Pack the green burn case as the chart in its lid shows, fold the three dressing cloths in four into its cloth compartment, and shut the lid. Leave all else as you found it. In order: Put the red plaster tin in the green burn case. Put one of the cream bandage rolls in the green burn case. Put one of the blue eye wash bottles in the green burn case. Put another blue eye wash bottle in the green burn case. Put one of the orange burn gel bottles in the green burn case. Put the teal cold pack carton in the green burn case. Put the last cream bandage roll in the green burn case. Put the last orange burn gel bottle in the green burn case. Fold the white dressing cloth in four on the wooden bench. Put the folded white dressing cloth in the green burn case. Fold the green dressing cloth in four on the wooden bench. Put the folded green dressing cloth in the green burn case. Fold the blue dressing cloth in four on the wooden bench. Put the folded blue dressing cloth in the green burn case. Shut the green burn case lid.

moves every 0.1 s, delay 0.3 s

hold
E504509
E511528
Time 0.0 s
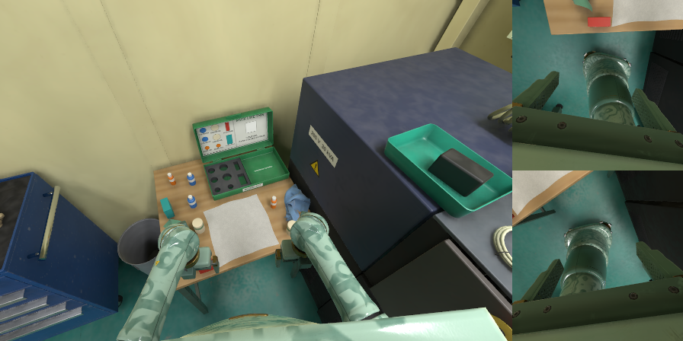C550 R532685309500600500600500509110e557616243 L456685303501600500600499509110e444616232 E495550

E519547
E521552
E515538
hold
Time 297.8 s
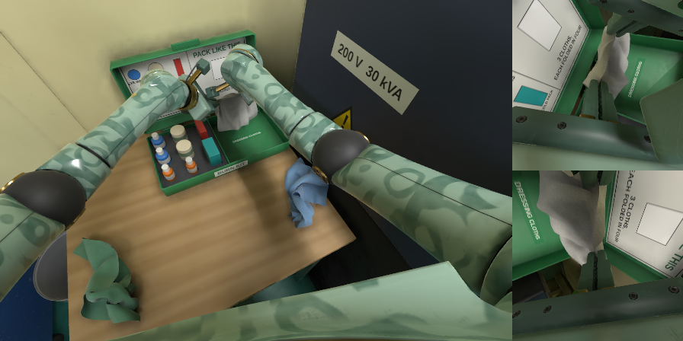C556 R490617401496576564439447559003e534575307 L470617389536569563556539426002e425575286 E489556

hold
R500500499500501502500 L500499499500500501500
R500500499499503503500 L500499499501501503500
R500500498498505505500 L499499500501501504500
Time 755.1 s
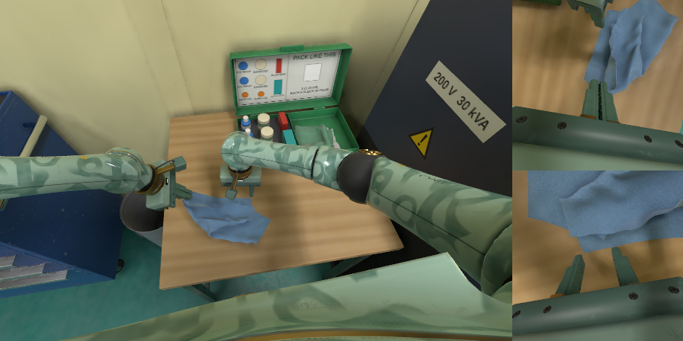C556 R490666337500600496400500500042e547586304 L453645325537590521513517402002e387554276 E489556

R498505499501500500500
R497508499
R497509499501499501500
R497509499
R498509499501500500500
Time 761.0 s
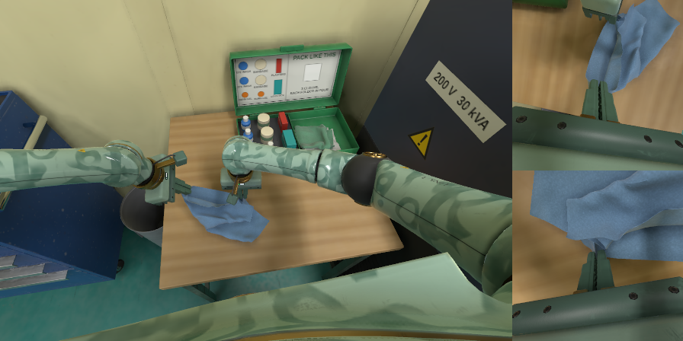C556 R490665336500600501400500497002e550587304 L453641328535591523512520403002e387552277 E489556

R507478497501498500500 L501480504502500502500
R506477498502498499500 L502478503502500502500
R506476498502498499500 L502478502503500502500
R506472500503498500500 L503478503503500502500
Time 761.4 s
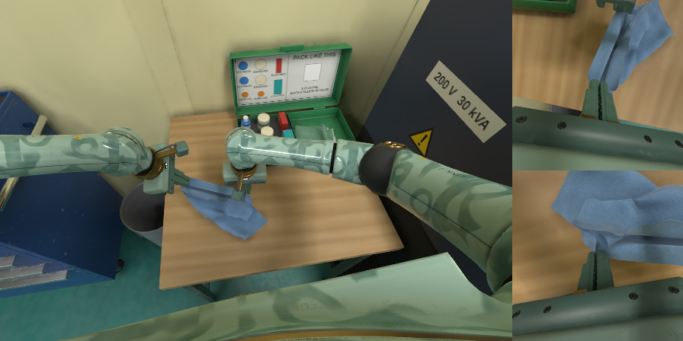C556 R493656335499600503400499493002e557584307 L453635331530592525509523403002e388547278 E489556

R506470500504499501500 L502478503503500502500
R506468502505500500500 L503478503502500502500
R506467503506500500500 L502478502503500503500
R505466502506500500500 L502478503
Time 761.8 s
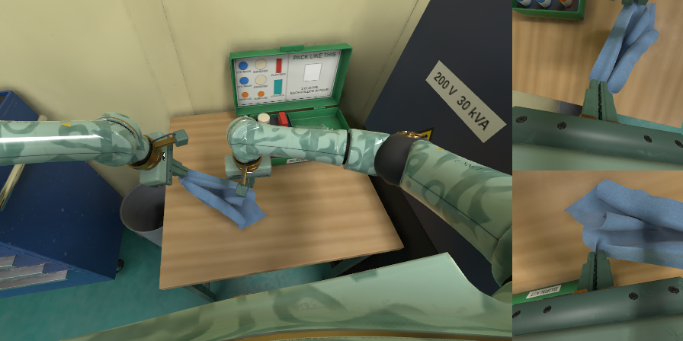C556 R495645335499600507400499490002e563580309 L454625332528592528509527404002e387542278 E489556

R505466502506501500500 L502478503503500502500
R505466503506501500500 L502478503503500502500
R505466503506501500500 L503478503503499502500e503484502
R505466503506500500500 L502477504503499502500
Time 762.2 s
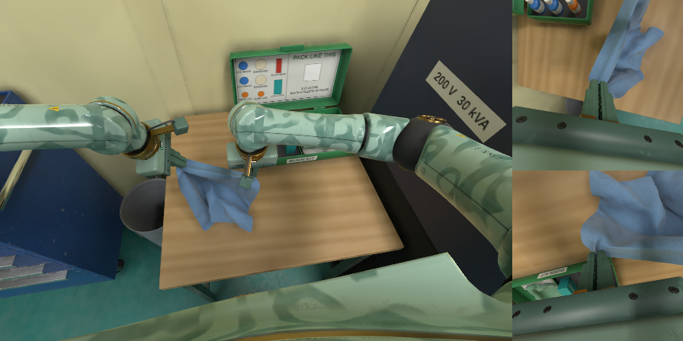C556 R497631336498599515400499491002e568574312 L454616334525592532508531405002e387536278 E489556

R504466504506500500500 L502478504503500502500
R503465505507500501500 L502478504503500502500
R503465505507500501500 L502478503503499502500
R504465506507500500500 L502477503503499502500
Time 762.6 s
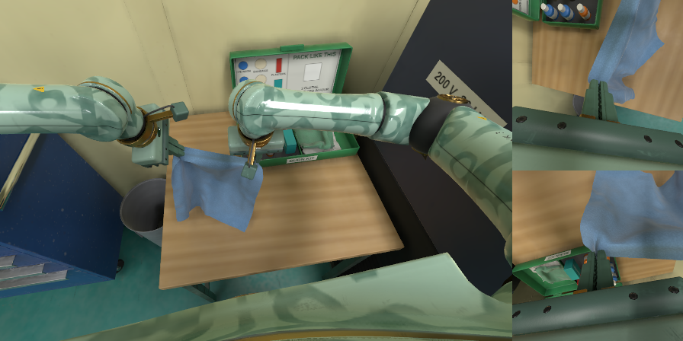C556 R499617337498597524400500492002e571566316 L455607335522591536508535407002e387530278 E489556

R503466506507500500500 L502478503503499502500
R502469505506500500500 L502481503
R502474504505500500500e501486503 L501483503502500501500
R502481503504500500500e501492501 L501487502502500501500
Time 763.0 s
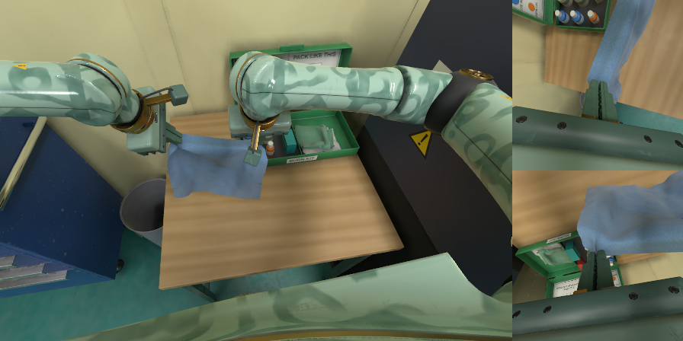C556 R500602340497594534400500492002e574558318 L456598337519590540508540408002e388524278 E489556

R501487502 L501491501
hold
R500498500
hold
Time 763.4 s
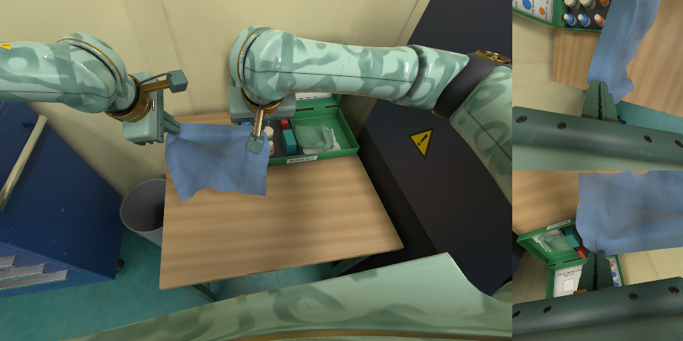C556 R501593341496592540400500492002e574552320 L457592338518589543507542410002e388521278 E489556

hold
hold
hold
hold
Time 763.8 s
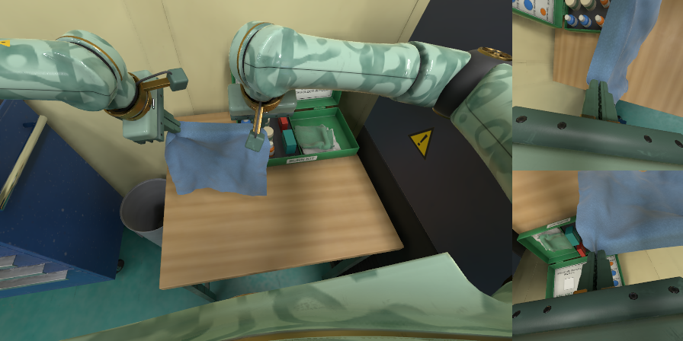C556 R501592341496591540400500492002e574551320 L457592338518589543507542410002e389520278 E489556

hold
hold
hold
hold
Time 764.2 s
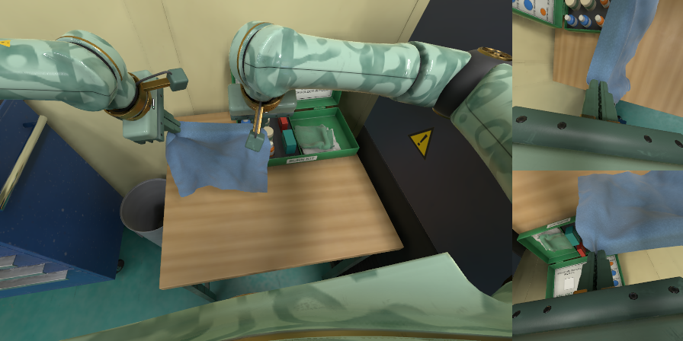C556 R501592342496591540400500492002e574551320 L457592338518589543507542410002e389520278 E489556

hold
hold
hold
hold
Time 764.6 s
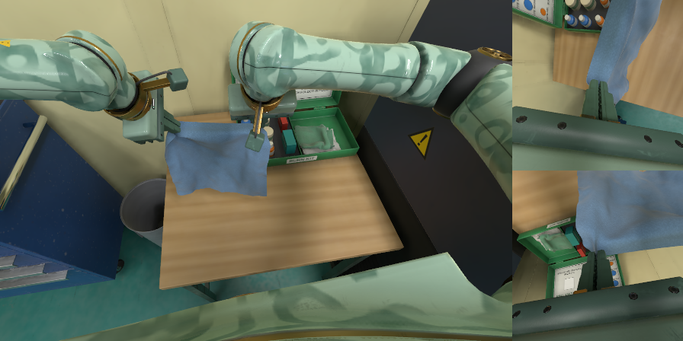C556 R501592342496591540400500492002e574551320 L457592338518589543507542410002e389520278 E489556

hold
hold
hold
hold
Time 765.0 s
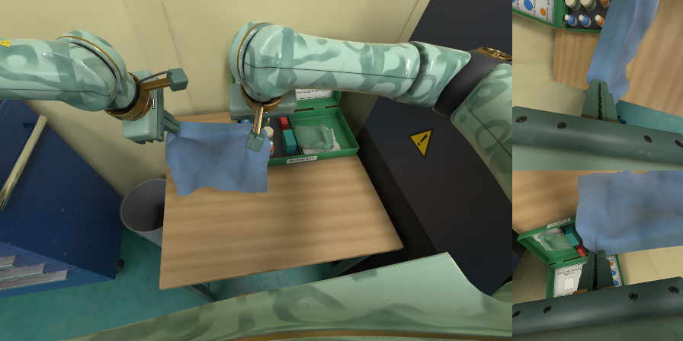C556 R501592342496591540400500492002e574551320 L457592338518589543507542410002e389520278 E489556

hold
hold
hold
hold
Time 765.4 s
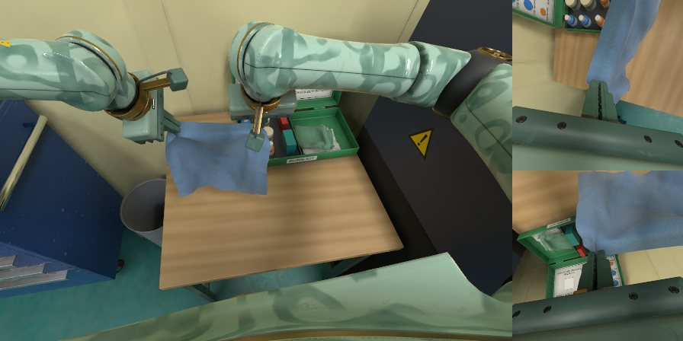C556 R501592342496591540400500492002e574551320 L457592338518589543507542410002e389520278 E489556

hold
hold
hold
hold
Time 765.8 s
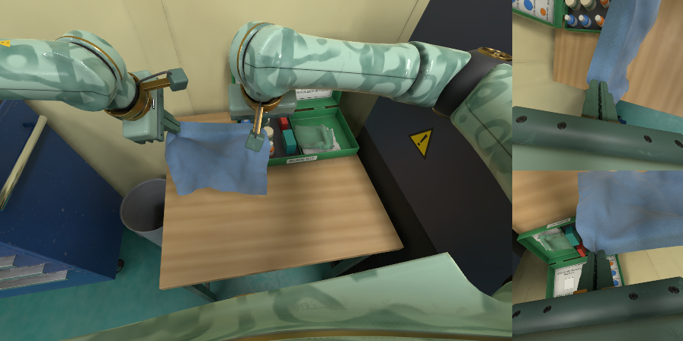C556 R501592342496591540400500492002e574551320 L457592338518589543507542410002e389520278 E489556

hold
hold
hold
hold
hold
